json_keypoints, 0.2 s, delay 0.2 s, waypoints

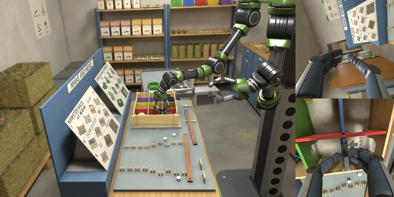R 668 11 970, -8 0 -100, -100 3 8, 21, tips 0 -19 145, 12 19 146, -12 19 146. L 479 510 1322, 99 -16 0, 5 33 -94, 12, tips 0 15 145, 12 -14 147, -12 -14 147. Base. Camera 734 1461 1710, 2 -91 -40, -100 0 -4
{"right": {"points": [678.0, 11.8, 1090.0, 688.4, 10.7, 968.7, 647.7, 11.8, 972.1], "thumb": [0.0, -18.7, 145.3], "index": [11.5, 19.3, 146.2], "middle": [-11.5, 19.3, 146.4]}, "left": {"points": [360.1, 529.3, 1322.1, 479.3, 515.6, 1306.5, 477.8, 505.1, 1336.7], "thumb": [0.0, 14.9, 145.1], "index": [11.5, -14.0, 146.6], "middle": [-11.5, -14.4, 146.5]}, "base": [0.0, 0.0, 0.000]}

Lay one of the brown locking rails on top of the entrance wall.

{"right": {"points": [677.3, 11.6, 1090.8, 691.7, 10.8, 969.3, 644.2, 12.4, 973.0], "thumb": [0.0, -22.8, 145.2], "index": [11.5, 22.4, 146.2], "middle": [-11.5, 21.8, 146.4]}, "left": {"points": [359.8, 529.2, 1323.0, 479.0, 515.5, 1307.5, 477.5, 505.1, 1337.2], "thumb": [0.0, 14.3, 145.2], "index": [11.5, -13.6, 146.7], "middle": [-11.5, -13.6, 146.6]}, "base": [0.1, -0.6, 0.000]}
